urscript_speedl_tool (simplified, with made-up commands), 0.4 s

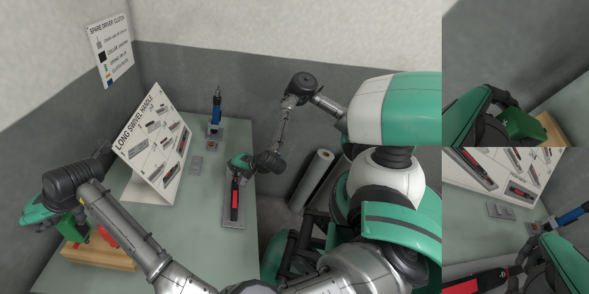R 116 603 507, 4 99 15, -66 -9 74, 8, tips 17 30 106, 18 64 108, 7 43 74, -10 40 66, -22 39 59. L -310 466 234, 0 100 1, 99 0 -11, 36, tips 15 -21 124, 24 -72 125, 7 -72 125, -10 -41 57, -21 -40 52. Base. Camera 661, 6 67 74, 100 -9 0

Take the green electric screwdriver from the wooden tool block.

right: speedl(in_tool([0.082, -0.076, -0.039, 0.05, 0.12, 0.15]), a=5)
right: rq_move(255)
right: set_thumb([0.000, 0.013, 0.000])
right: set_index([0.002, -0.019, 0.001])
right: set_middle([0.000, 0.000, 0.000])
right: set_ring([0.000, 0.000, 0.000])
right: set_little([0.000, 0.000, 0.000])
left: speedl(in_tool([0.000, 0.002, -0.119, 0.00, 0.00, 0.00]), a=5)
left: rq_move(198)
left: set_thumb([0.000, 0.000, 0.000])
left: set_index([0.000, 0.000, 0.000])
left: set_middle([0.000, 0.000, 0.000])
left: set_ring([-0.001, -0.008, -0.006])
left: set_little([-0.002, -0.004, -0.004])
set_base([0.000, 0.000, 0.000])
